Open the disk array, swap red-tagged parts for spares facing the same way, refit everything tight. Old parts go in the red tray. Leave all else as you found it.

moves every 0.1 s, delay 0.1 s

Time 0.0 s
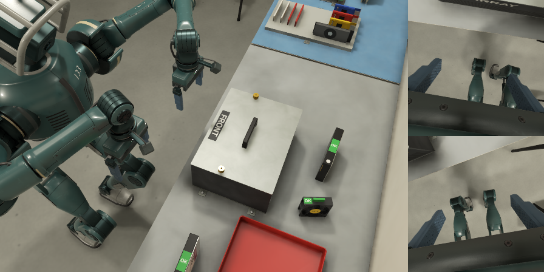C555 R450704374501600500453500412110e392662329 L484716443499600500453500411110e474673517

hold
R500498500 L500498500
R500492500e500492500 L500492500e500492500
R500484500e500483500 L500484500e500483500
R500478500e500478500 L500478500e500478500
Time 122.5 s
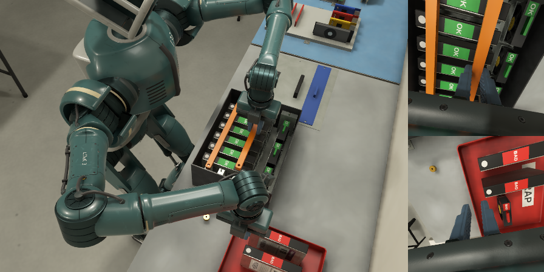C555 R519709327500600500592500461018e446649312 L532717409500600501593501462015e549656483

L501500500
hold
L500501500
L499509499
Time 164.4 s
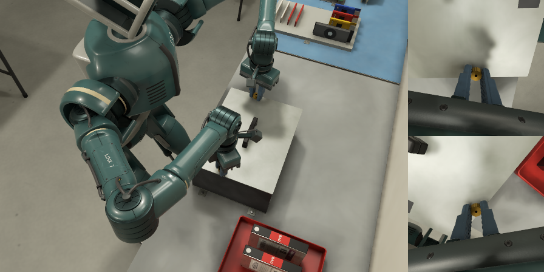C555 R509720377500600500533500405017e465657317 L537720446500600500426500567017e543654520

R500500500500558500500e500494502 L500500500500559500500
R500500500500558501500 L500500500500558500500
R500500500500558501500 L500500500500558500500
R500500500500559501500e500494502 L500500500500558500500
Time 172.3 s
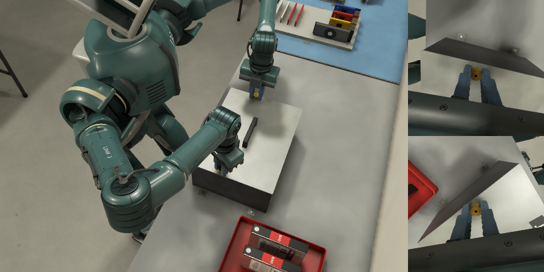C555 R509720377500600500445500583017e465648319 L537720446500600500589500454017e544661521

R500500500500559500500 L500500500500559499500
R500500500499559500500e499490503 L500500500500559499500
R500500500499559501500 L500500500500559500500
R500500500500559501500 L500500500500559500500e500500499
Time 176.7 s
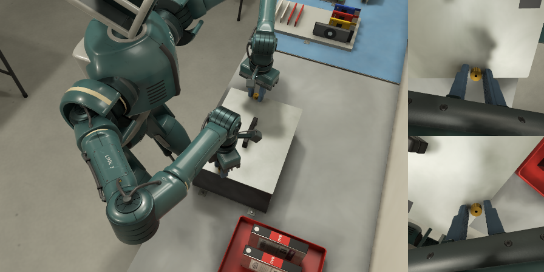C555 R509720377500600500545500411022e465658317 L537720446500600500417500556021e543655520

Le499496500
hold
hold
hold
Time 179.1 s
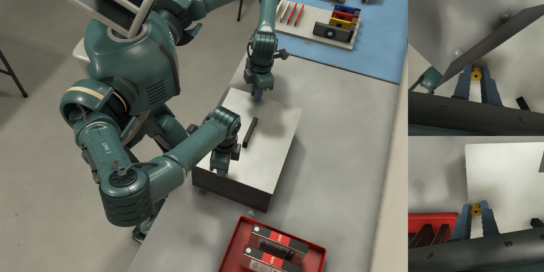C555 R509720377501600500530500595017e464645320 L537720446500600500521500402017e545663521

R500500500499560501500 L500500500500559500500
R500500500499560501500 L500500500500559500500
R500500499499560500500 L500500500501560500500
R500500500499555500500e499489505 L500500500501556500500e501501499
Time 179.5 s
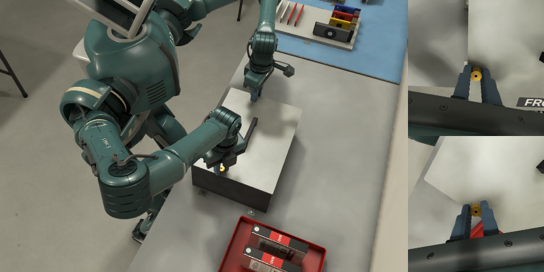C555 R509720377500600500593500537017e464641322 L537720446500600499438499422017e545664521

R500500500500534500500 L500500500500535500500
R500500500500513500500
hold
hold
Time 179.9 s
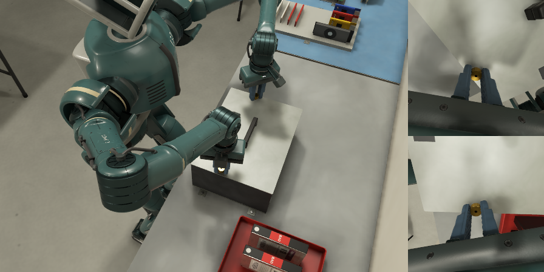C555 R509720377500600500599500486017e464639324 L537720446500600500407500464017e545664520

R500500500500500500511 L500500500500501500511
hold
hold
hold
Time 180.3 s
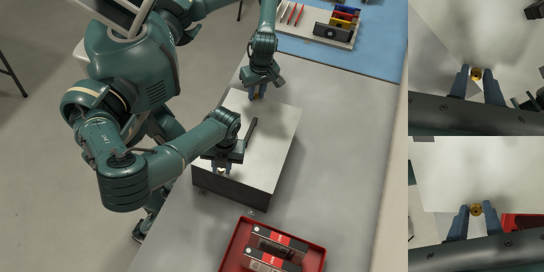C555 R509720377500600500599500485028e464639324 L537720446499600500406500465028e545664520

R499498498500500500532 L501498501500499500532
R496489490 L503485507500496500500
R491478479 L507472517500493500500
R486470466 L513467532500488500500
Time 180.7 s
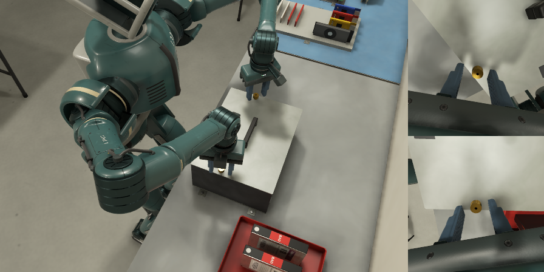C555 R509718375500600500599500485045e461638322 L538718447499600500407499463045e544664522

R483468459 L518469542500484500500
R483471462 L518474542500484500500
R486477469 L514481534500487500500
R493487482e483501498 L508490519501492500500
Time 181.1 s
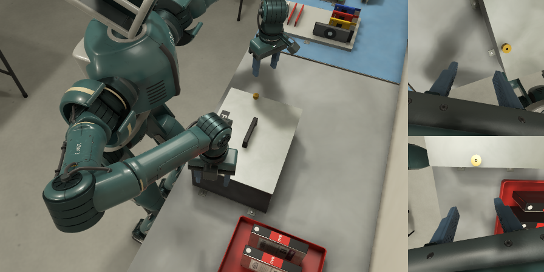C555 R502705359501600501599499485060e442641315 L544704463500600499417499444060e535662537

R498496494 L503497506
hold
hold
R500500500
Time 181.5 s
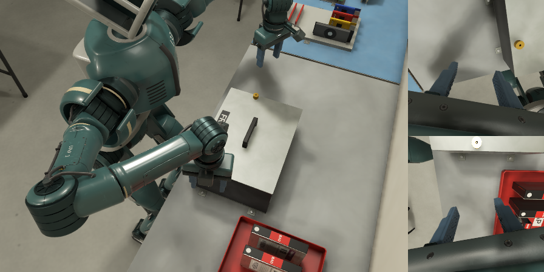C555 R500702354500600501599500485060e437642314 L546702468500600500421500438060e532662540

hold
hold
hold
hold
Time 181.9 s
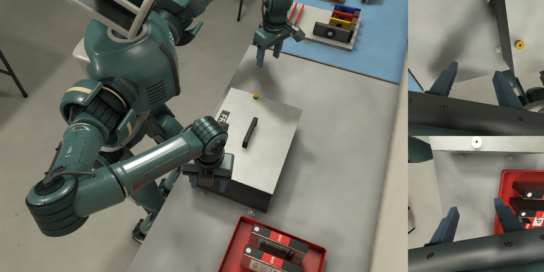C555 R500702354500600500599500485060e437641314 L546702468500600500421500439060e532662540

hold
hold
hold
hold
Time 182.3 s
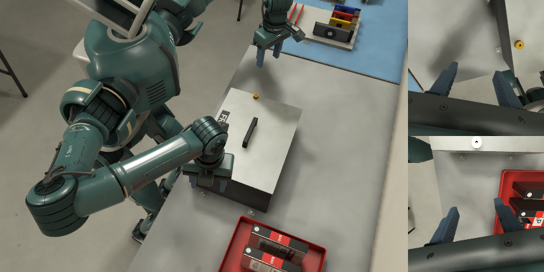C555 R500702354500600500599500485060e437641314 L546702468500600500421500439060e532662540

done
